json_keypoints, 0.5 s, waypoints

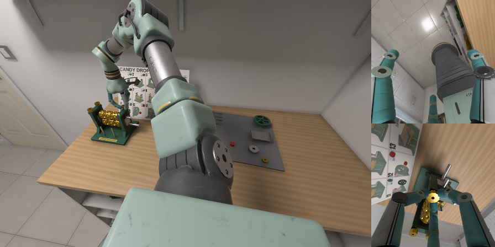R 444 -611 165, 0 1 -100, 12 99 1, 19, tips 0 -17 145, 15 9 145, -14 10 145. L 452 11 433, 0 0 -100, 0 -100 0, 142, tips 0 82 147, 71 -41 147, -71 -41 147. Base. Head -80 42. Camera 41 -85 581, 13 -73 -67, -98 -18 0
{"right": {"points": [444.6, -611.8, 284.7, 441.8, -630.2, 164.5, 446.4, -591.6, 164.8], "thumb": [0.0, -17.4, 145.3], "index": [14.9, 8.9, 145.0], "middle": [-14.3, 10.0, 145.2]}, "left": {"points": [452.6, 10.7, 552.7, 452.4, -70.1, 432.6, 452.3, 92.0, 432.9], "thumb": [0.0, 82.0, 146.6], "index": [71.1, -41.0, 146.5], "middle": [-71.1, -41.0, 146.5]}, "base": [0.0, 0.0, 0.000], "head": [-1.394, 0.734]}

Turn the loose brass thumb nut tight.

{"right": {"points": [443.9, -613.4, 285.6, 431.8, -612.8, 165.6, 456.1, -610.6, 165.6], "thumb": [0.0, -3.8, 138.6], "index": [-0.5, -0.8, 135.9], "middle": [0.6, -1.8, 135.2]}, "left": {"points": [452.7, 10.6, 552.7, 452.4, -70.2, 432.5, 452.4, 91.9, 432.8]}, "base": [0.1, 0.0, 0.000], "head": [-1.392, 0.734]}
